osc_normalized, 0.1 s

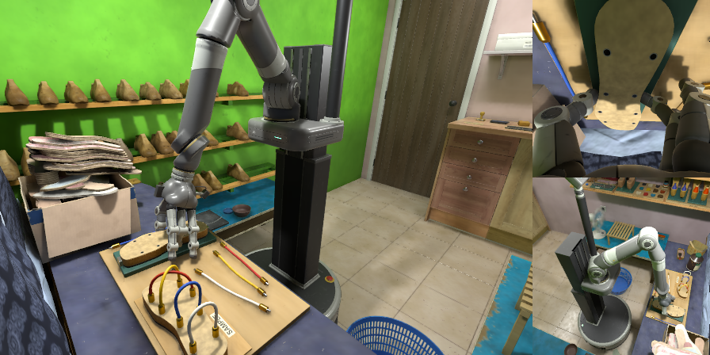R 581 57 48, 34 -1 -94, 4 100 0, 67, tips 0 -50 175, 30 102 173, 0 41 176, -30 102 173. Base. Camera 860 733 498, -66 -66 -36, -71 70 3

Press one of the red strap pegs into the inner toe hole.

[-0.004, 0.029, 0.000, 0.002, 0.003, 0.059, 0.32, 0.000, 0.000, 0.000, 0.000, 0.000, 0.000, 0.000, 0.000, 0.000, 0.000, 0.000, 0.000, 0.000, 0.000, 0.000]
